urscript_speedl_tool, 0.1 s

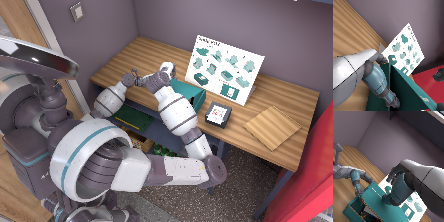R -30 878 959, 21 90 37, 22 -42 88, 47, tips 22 22 154, 30 90 154, 5 90 155. L -40 1008 1043, 84 13 -52, -49 -21 -84, 119, tips 21 16 150, 30 -133 152, 5 -133 153. Base. Camera 1953, -4 77 64, 100 6 0

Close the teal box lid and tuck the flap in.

speedl(in_tool([0.008, -0.010, -0.002, -0.64, -0.16, -0.01]), a=5) # right
rq_move(149) # right
set_thumb([0.000, 0.000, 0.000]) # right
set_index([0.000, 0.000, 0.000]) # right
set_middle([0.000, 0.000, 0.000]) # right
speedl(in_tool([0.000, 0.000, 0.000, 0.00, 0.00, 0.00]), a=5) # left
rq_move(0) # left
set_thumb([0.000, 0.000, 0.000]) # left
set_index([0.000, 0.000, 0.000]) # left
set_middle([0.000, 0.000, 0.000]) # left
set_base([0.000, 0.000, 0.00])
